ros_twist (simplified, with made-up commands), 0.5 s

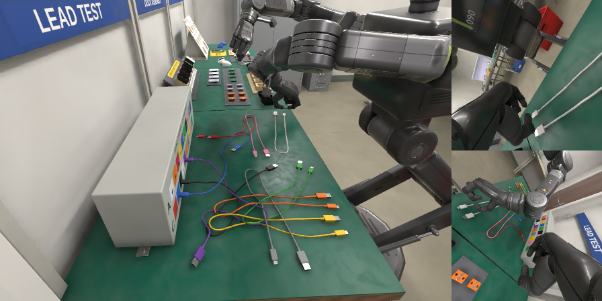R 490 -278 200, 40 0 -91, 0 100 0, 10, tips 18 29 106, 17 65 108, 6 44 74, -10 40 66, -21 39 60. L 308 -171 36, -7 -39 -92, 99 -15 0, 5, tips 17 -32 106, 18 -61 107, 6 -44 74, -10 -40 66, -21 -39 60. Base. Camera 571 688 431, -2 -83 -56, -100 4 -2

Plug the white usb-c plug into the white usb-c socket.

right_twist: {linear: {x: 0.000, y: 0.000, z: 0.000}, angular: {x: 0.00, y: 0.00, z: 0.00}}
right_gripper: {position: 0.010}
right_thumb: {thumb_x: 0.000, thumb_y: 0.000, thumb_z: 0.000}
right_index: {index_x: 0.000, index_y: 0.000, index_z: 0.000}
right_middle: {middle_x: 0.000, middle_y: 0.000, middle_z: 0.000}
right_ring: {ring_x: 0.000, ring_y: 0.000, ring_z: 0.000}
right_little: {little_x: 0.000, little_y: 0.000, little_z: 0.000}
left_twist: {linear: {x: -0.005, y: 0.003, z: -0.064}, angular: {x: 0.00, y: 0.00, z: -0.07}}
left_gripper: {position: 0.005}
left_thumb: {thumb_x: 0.000, thumb_y: 0.000, thumb_z: 0.000}
left_index: {index_x: 0.000, index_y: 0.000, index_z: 0.000}
left_middle: {middle_x: 0.000, middle_y: 0.000, middle_z: 0.000}
left_ring: {ring_x: 0.000, ring_y: 0.000, ring_z: 0.000}
left_little: {little_x: 0.000, little_y: 0.000, little_z: 0.000}
cmd_vel: {linear: {x: 0.000, y: 0.000}, angular: {z: 0.000}}
